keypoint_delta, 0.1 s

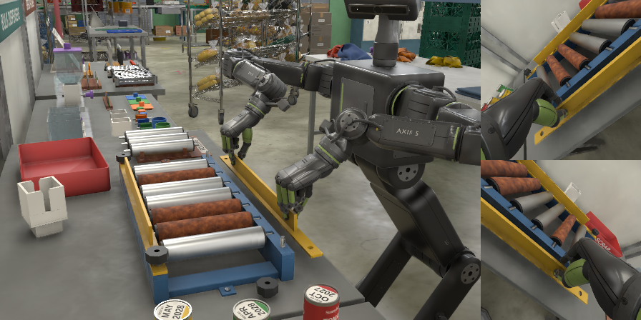R -13 446 1310, -6 100 -3, -90 -7 -43, 0, tips 16 37 123, 17 52 126, 6 44 63, -10 41 57, -22 41 51. L 104 445 960, -8 100 -1, 98 8 18, 0, tips 15 -38 124, 16 -53 126, 6 -44 63, -10 -41 57, -22 -41 51. Base. Camera 1457, 0 32 95, 100 0 0

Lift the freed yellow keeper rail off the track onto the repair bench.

R499528499505501503497500499t505537478i509459473m500501499r499501499l500500500 L497528500506500502497499500t505463479i509543472m500499499r499499499l500500500 B500500500
